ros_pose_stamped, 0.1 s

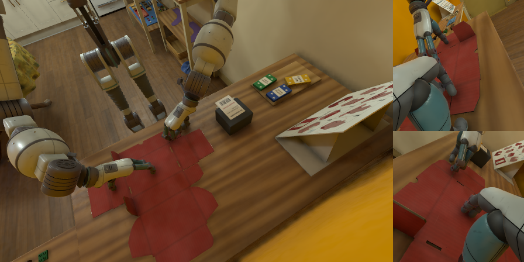R 605 -149 14, 7 1 -100, 7 100 2, 119, tips 21 -25 146, 30 139 148, 6 138 148. L 519 100 5, 3 -11 -99, -30 95 -11, 30, tips 24 -23 135, 25 -93 136, 9 -54 92. Base. Camera 952 35 688, -49 18 -85, 50 86 -11
right_pose: {position: {x: 0.6054, y: -0.1489, z: 0.0138}, orientation: {x: 0.037, y: 0.999, z: 0.007, w: 0.033}}
right_gripper: {position: 0.1190}
right_thumb: {thumb_x: 0.0206, thumb_y: -0.0248, thumb_z: 0.1461}
right_index: {index_x: 0.0302, index_y: 0.1387, index_z: 0.1484}
right_middle: {middle_x: 0.0060, middle_y: 0.1382, middle_z: 0.1475}
left_pose: {position: {x: 0.5193, y: 0.1001, z: 0.0047}, orientation: {x: -0.153, y: 0.987, z: -0.056, w: 0.007}}
left_gripper: {position: 0.0297}
left_thumb: {thumb_x: 0.0241, thumb_y: -0.0234, thumb_z: 0.1345}
left_index: {index_x: 0.0245, index_y: -0.0928, index_z: 0.1364}
left_middle: {middle_x: 0.0085, middle_y: -0.0542, middle_z: 0.0925}
base: {forward: 0.0000, left: 0.0000, turn_left: 0.000}

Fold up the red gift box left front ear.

right_pose: {position: {x: 0.6046, y: -0.1511, z: -0.0058}, orientation: {x: 0.035, y: 0.999, z: -0.004, w: 0.025}}
right_thumb: {thumb_x: 0.0215, thumb_y: -0.0232, thumb_z: 0.1468}
right_index: {index_x: 0.0292, index_y: 0.1397, index_z: 0.1474}
right_middle: {middle_x: 0.0060, middle_y: 0.1396, middle_z: 0.1498}
left_pose: {position: {x: 0.5236, y: 0.0989, z: -0.0033}, orientation: {x: -0.153, y: 0.987, z: -0.056, w: 0.008}}
left_gripper: {position: 0.0300}
left_thumb: {thumb_x: 0.0243, thumb_y: -0.0234, thumb_z: 0.1346}
left_index: {index_x: 0.0246, index_y: -0.0929, index_z: 0.1364}
left_middle: {middle_x: 0.0086, middle_y: -0.0543, middle_z: 0.0925}
base: {forward: 0.0001, left: 0.0000, turn_left: 0.000}
